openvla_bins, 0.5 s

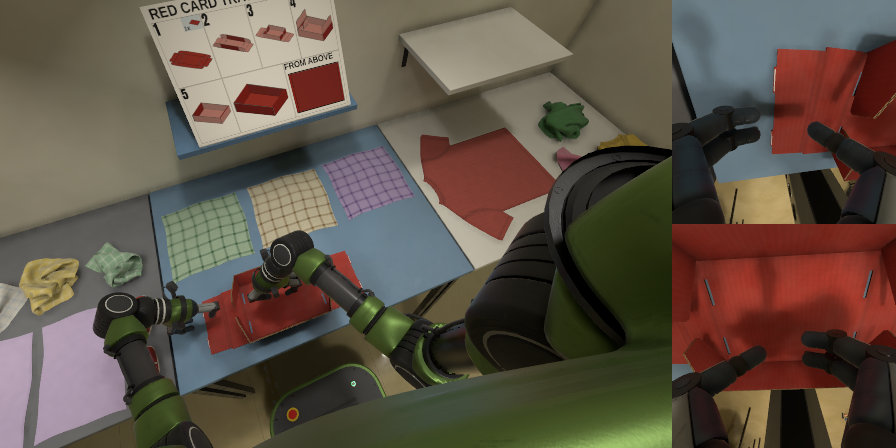R -161 194 889, 0 50 86, 91 -36 20, 34, tips 0 -26 129, 12 25 131, -12 25 131. L -367 265 883, 17 44 88, 92 -40 2, 46, tips 0 32 130, 12 -31 130, -12 -31 130. Base. Camera 939, 0 -50 -86

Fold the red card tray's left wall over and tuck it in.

91 144 106 129 121 115 69 128 128 128 128 128 128 128 128 128 121 121 145 145 166 106 93 128 128 128 128 128 128 128 128 128 128 128 128
